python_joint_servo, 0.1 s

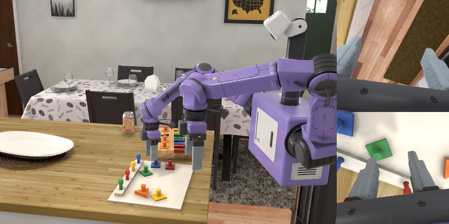R joints 121 46 49 99 -46 -84 49, 522 -251 109, -1 -1 -100, -28 96 -1, 46. L joints 170 28 22 108 -4 -89 55, 441 225 304, 0 0 -100, 0 100 0, 94. Torso joints 827. Base. Camera 659 1235 757, -13 -95 -29, -99 13 2
right.servo_j([2.120, 0.804, 0.851, 1.723, -0.806, -1.474, 0.862])
right.gripper.move(0.046)
left.servo_j([2.959, 0.481, 0.391, 1.882, -0.076, -1.555, 0.959])
left.gripper.move(0.094)
torso.move(0.827)
base.move(0.000, 0.000, 0.000)

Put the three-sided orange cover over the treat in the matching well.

right.servo_j([2.047, 0.575, 0.915, 1.591, -0.745, -1.433, 0.929])
left.servo_j([2.960, 0.481, 0.391, 1.881, -0.074, -1.557, 0.959])
